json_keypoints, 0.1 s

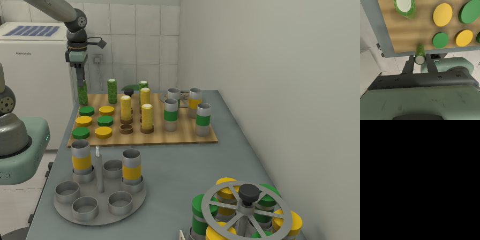R 270 206 957, 0 0 -100, 0 -100 0, 31. Base. Camera 466 -972 1414, 14 87 -47, 99 -13 5
{"arm": {"points": [270.3, 206.8, 1077.0, 270.2, 231.9, 956.9, 270.0, 181.1, 957.1]}, "base": [0.0, 0.0, 0.000]}

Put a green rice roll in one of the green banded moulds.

{"arm": {"points": [274.4, 203.7, 1101.9, 274.5, 228.6, 981.9, 274.2, 178.6, 981.9]}}
